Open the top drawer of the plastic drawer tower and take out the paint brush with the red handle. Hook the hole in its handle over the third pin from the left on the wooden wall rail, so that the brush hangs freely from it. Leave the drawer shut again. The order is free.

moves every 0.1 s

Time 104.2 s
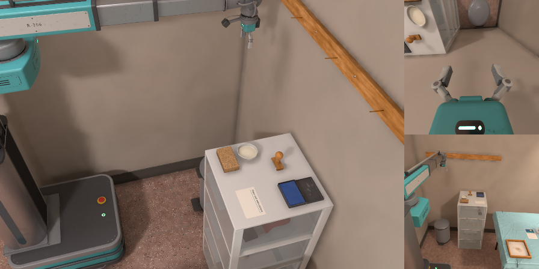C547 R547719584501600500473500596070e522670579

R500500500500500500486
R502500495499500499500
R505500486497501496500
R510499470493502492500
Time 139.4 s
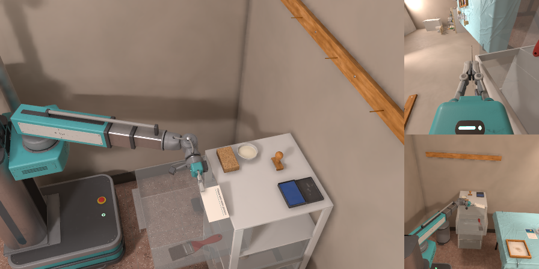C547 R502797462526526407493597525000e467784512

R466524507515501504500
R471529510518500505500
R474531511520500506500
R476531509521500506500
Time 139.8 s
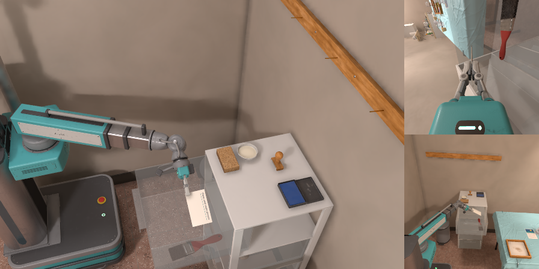C547 R490807466523548415487588546000e454784512

R480530505521500506500
R483528502521501506500
R489526497521501506500
R494523493520500505500
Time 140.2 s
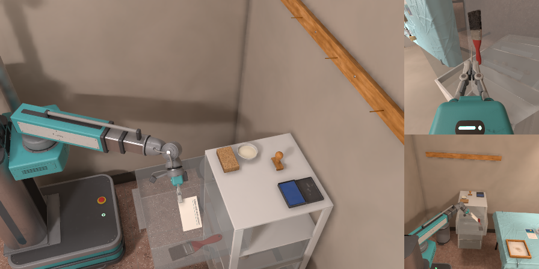C547 R483820466517573434481568571000e450784505

R499519490518500505500
R502515489516500504500
R503510491512500503500
R502505494507500502500
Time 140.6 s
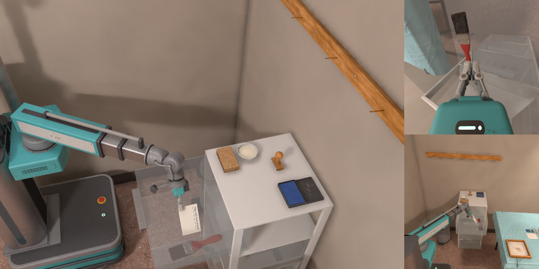C547 R483827462512588453477548584000e453784493

R501502497
R500501499501500500500
hold
hold
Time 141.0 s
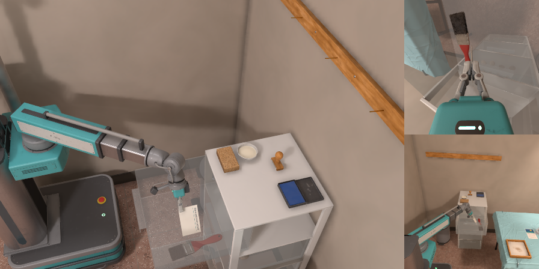C547 R483827461512589456477546586000e454784491

R500501499501500501500
R501502496503499501500
R502504493507499502500
R502506490509500502500
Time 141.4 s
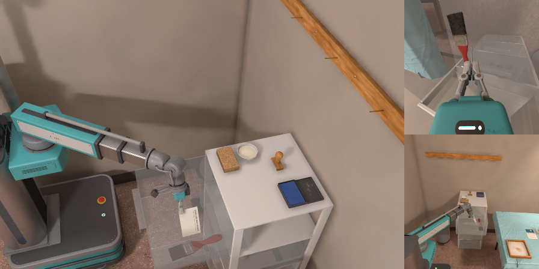C547 R484828460510591461475541588000e455784488

R504506488509500502500
R505505487509500503500
R508503483507500502500
R510502481504500501500
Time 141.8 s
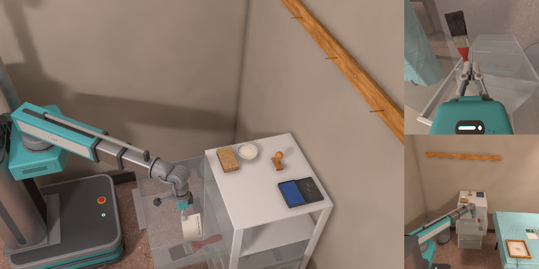C547 R487831452507596473474528592000e460784477

R511501479
R511500480
R508500485499500500500
R504499492498500499500
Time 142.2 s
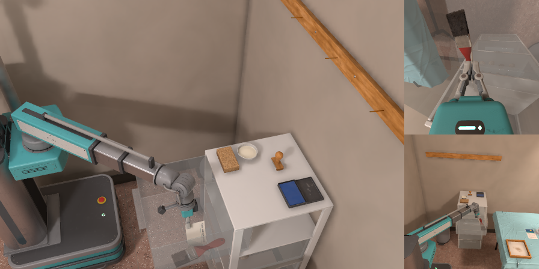C547 R491831445507596474474527593000e465784469

R499497504494500499500
R495494515490501498500
R492491521486501497500
R490487523483500496500
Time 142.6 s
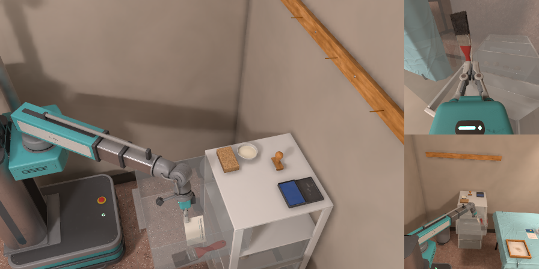C547 R488828451510590457476544587000e461784479

R490484523481500495500
R491482521481500494500
R494485516486499495500
R497490510491499497500
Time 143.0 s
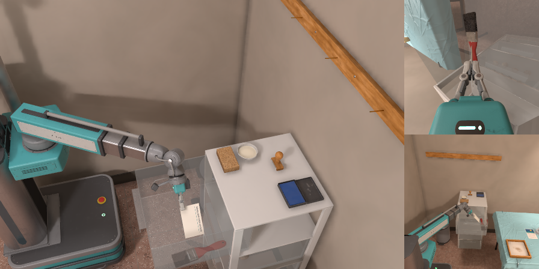C547 R485821460517576437479565573000e453784497

R499495504496499498500
hold
R500500500500500500500
R500500500
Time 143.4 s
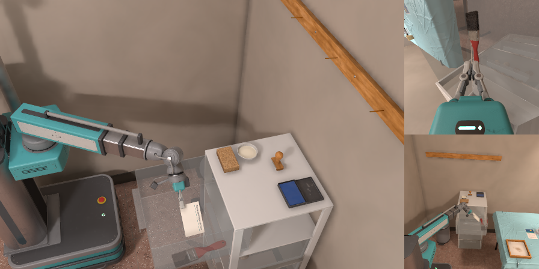C547 R485820460518575436479567572000e452784499

hold
R500504500e500505500
R500513500e500513500
R500521500e500520499
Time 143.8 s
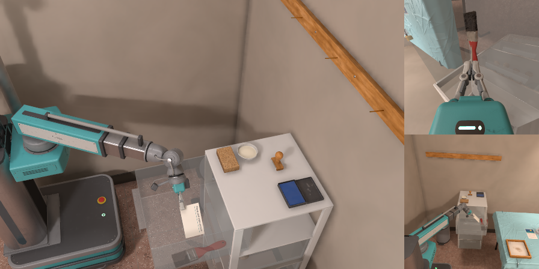C547 R485824460518575436479567572000e452787499

R500526500e501522498
R500528500e501522498
R500528500e501522498
R500525500e500521500
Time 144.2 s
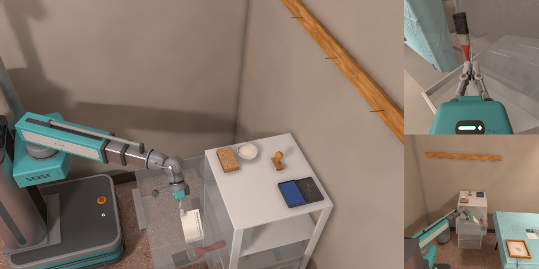C547 R485835460517576437479565573000e452797498

R500518500e499521502
R500509500
hold
hold
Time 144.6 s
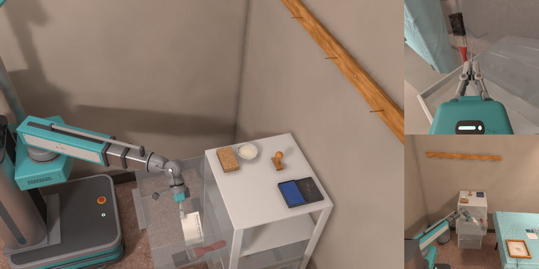C547 R485838460518575436479567572000e452802499

R500500497
R501501494
R503501489500501500500
R504500486
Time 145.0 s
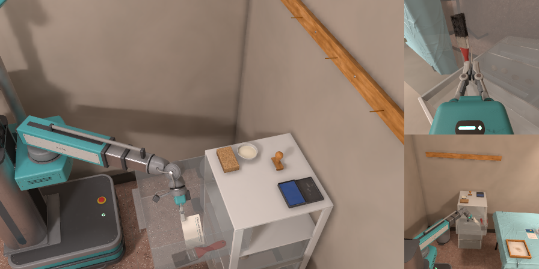C547 R486839457517575436480567572000e453802496

R505500484
R505500484
R504500485
R503500486500500500500
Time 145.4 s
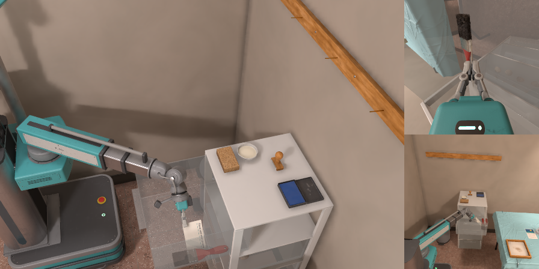C547 R488839450517575436480566572000e455802491

R503500487
R503500489
R503499490
R503499491
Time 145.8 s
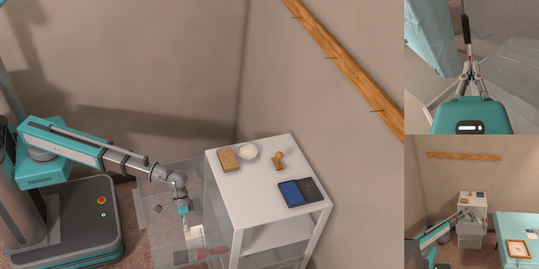C547 R489839445517575436480566572000e457802486

R502499493
R501500495
hold
hold
R500499499499500500500
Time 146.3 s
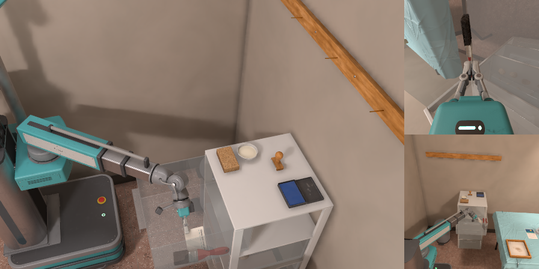C547 R489839444517575436480566572000e457802484

R500497500498500500500
R500494502496500499500
R499491504493500498500
R498488505491500497500
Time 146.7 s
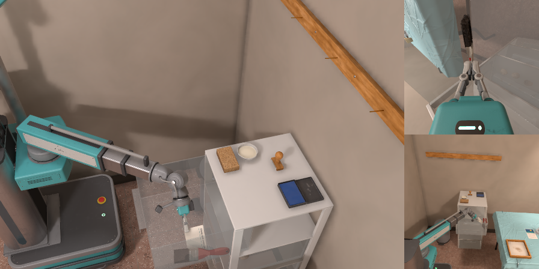C547 R489837445518571432481571568000e457802487

R498486506490500497500
R498484507488500497500
R498482507487500496500
R499480507487500496500
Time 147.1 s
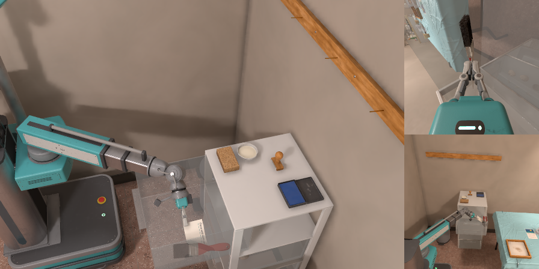C547 R488830448522557421484582555000e454802494

R498479506487500496500
R498478505486500496500
R498478505486500496500
R498480506487500496500
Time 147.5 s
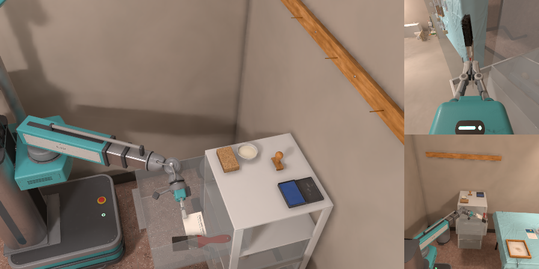C547 R488822450524542413488591540000e451802501

R497481508488500496500
R494484509490500497500
R491486508492500498500
R490486506492500498500
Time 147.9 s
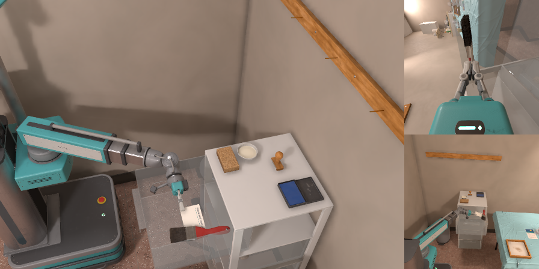C547 R485814454526525407493597524000e448802506

R491486504492500498500
R494488502494500498500
R497492501496500499500
R499495501498500499500
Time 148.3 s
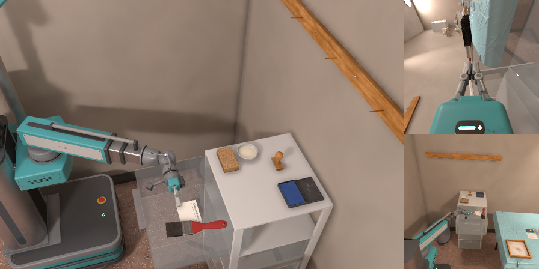C547 R482810455527516405495599515000e445802508

hold
hold
hold
R500497499
R500491499e501491500
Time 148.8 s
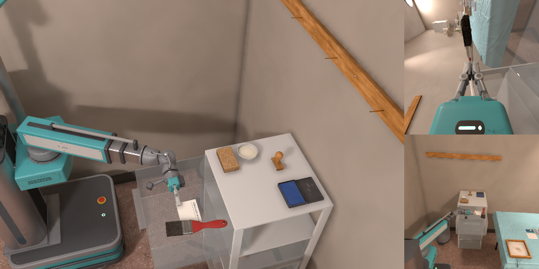C547 R482809455527515405496599514000e445802508

R500483500e501484500
R500476501e501480501
R500472500e501478501
R500471500e501478500
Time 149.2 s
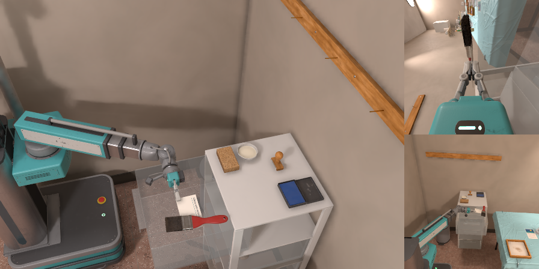C547 R482800455527514405496599513000e445793508

R500473500e501478500
R500475500e501479500
R500479500e501479500
R500486500e501484500
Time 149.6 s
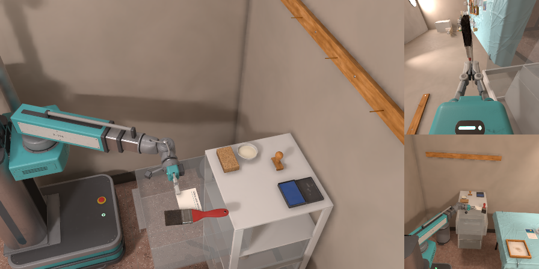C547 R482790455527514405496599514000e445783508

hold
hold
hold
hold
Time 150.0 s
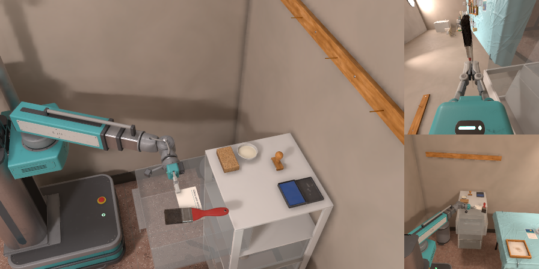C547 R482789455527515405496599514000e445782508

R504500501
R510500502
R519500504
R526501506500501500500
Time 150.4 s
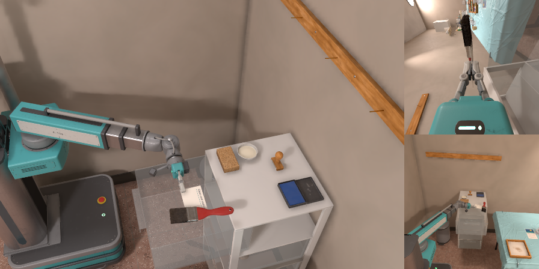C547 R488789457526515405496599515000e449782508

R533501508
R537501509500500500500
R538502510
R539502510501499500500
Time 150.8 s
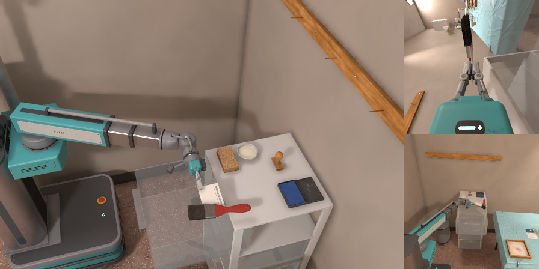C547 R504790461526516405495599516000e465782511

R539501510
R538500509501500500500
R538502509501500500500
R536502509501500501500
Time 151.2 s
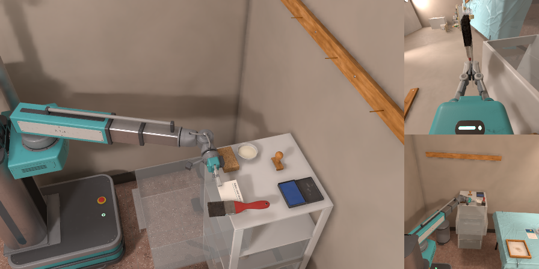C547 R522791465526519405495598518000e482782514

R532504507502500501500
R529506506504500501500
R523508505505500501500
R517509503505500501500
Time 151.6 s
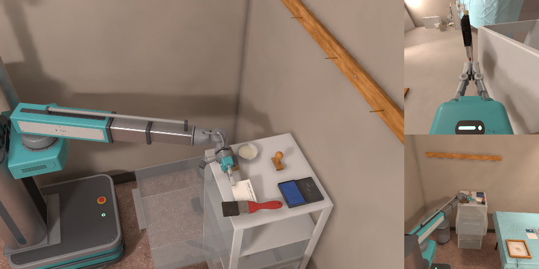C547 R533794467525525406493597524000e495782516

R511508501505499501500
R506508500505499501500
R502506500504500501500
R501503500
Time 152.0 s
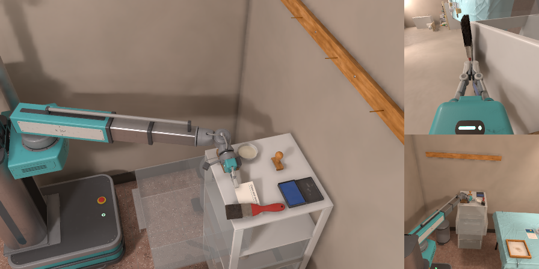C547 R536797468525532408491595530000e498782515

R500501500
R499500500500500500500
hold
R500499500
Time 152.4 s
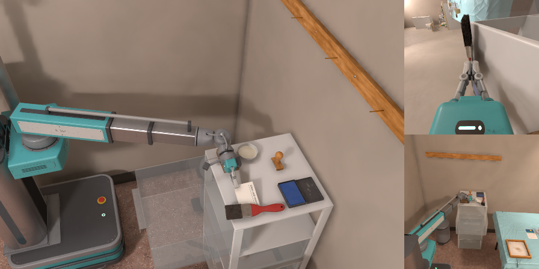C547 R536797468525532409491595531000e498782515

R500499500500500500540
R500499500500500500540
R500499500500500500540
R500500500500500500539
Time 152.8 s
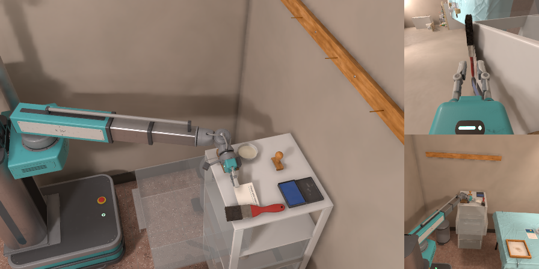C547 R536797467525532409491595531023e498782515

R500500500
hold
hold
hold
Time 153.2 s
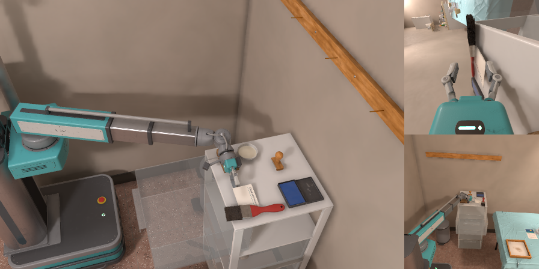C547 R536797467525532409491595531049e498782515

hold
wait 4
R499499502
R498497504499500499500
R495494507497500499500
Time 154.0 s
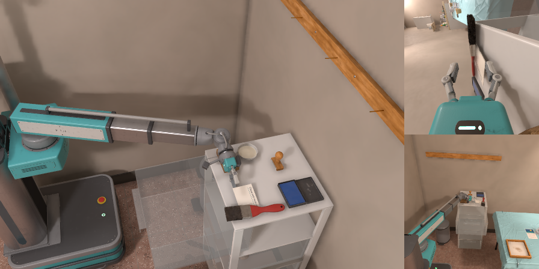C547 R535797469525530408492595529049e498782516

R490492507495500499500
R481488503493500498500
R475485498491500497500
R478486496492500498500
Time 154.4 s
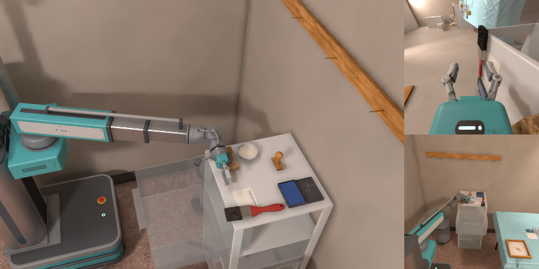C547 R527791470526520405495598519049e490782518

R485490496494500499500
R492495497
hold
hold
hold
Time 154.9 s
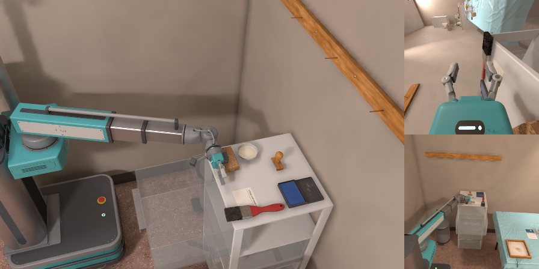C547 R524790469526516405495599515049e486782518

R500499500
R500494500e500495500
R500486500e500486500
R500479500e500480500
R500476500e500478500
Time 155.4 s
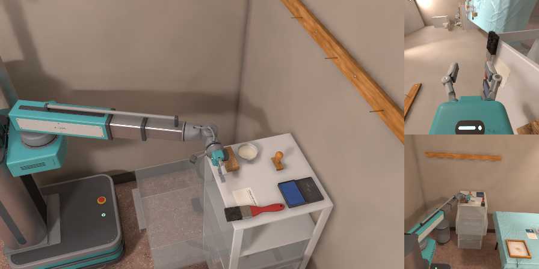C547 R524784469526516405495599515049e486776518

R500476500e500478500
R500480500e500480500
R500488500e500488500
hold
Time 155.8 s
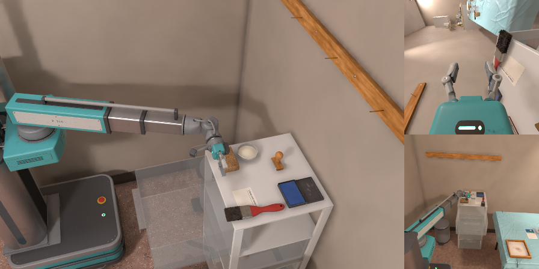C547 R524776469526516405495599515049e486768518

hold
hold
hold
R491503497502500500460
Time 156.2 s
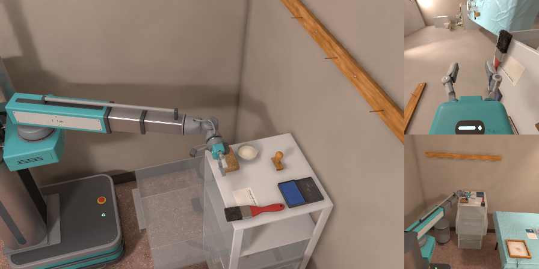C547 R523776469526516405495599516049e486768518

R480507493504500500460
R465512487507500501460
R453517483510500503460
R445519481511500503465
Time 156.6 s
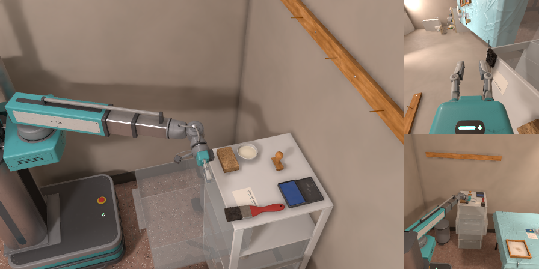C547 R506782462525528408493596527023e472768513

R442520481512500503500
R442521480513500504500
R442522479513500504500
R442522479514500504500
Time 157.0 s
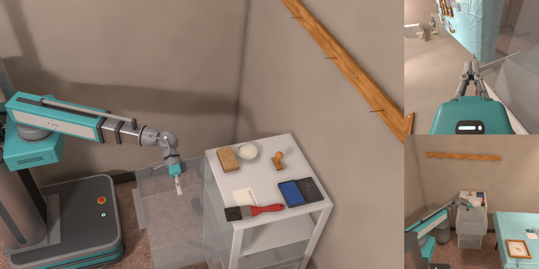C547 R484790454524545414488589543000e448768503

R442521479514500504500
R442521480514500504500
R443521480515501505500
R445522481516501505500
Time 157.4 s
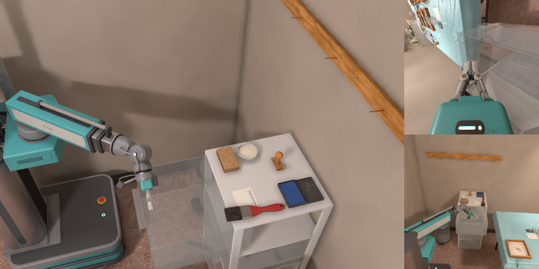C547 R455801444520566428482575564000e425768492

R450522482517500505500
R460522486519500505500
R472521490520501506500
R486519495520501506500
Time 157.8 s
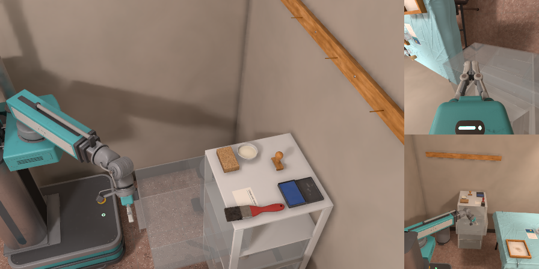C547 R440809438515583446478556580000e412768479

R496516498519500505500
R501511499515500504500
R501506499510500503500
R500503500
